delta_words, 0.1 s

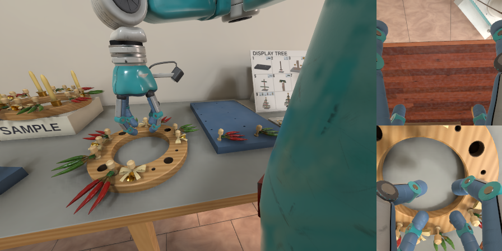R -105 139 257, 1 100 -1, -46 -1 -89, 39, tips 0 -27 123, 27 0 123, 0 26 123, -27 0 123. L -390 -103 -230, 0 100 0, 60 0 80, 126, tips 0 73 123, 73 0 123, 0 -73 123, -73 0 123. Base. Head -53 29. Camera 236, 0 48 88, 100 0 0

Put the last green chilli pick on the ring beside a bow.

R right 1 down 11 away 2 cw 2 open 1t500500500i500500500m500500500r500500500 L right 0 tipaway 0 B500500500
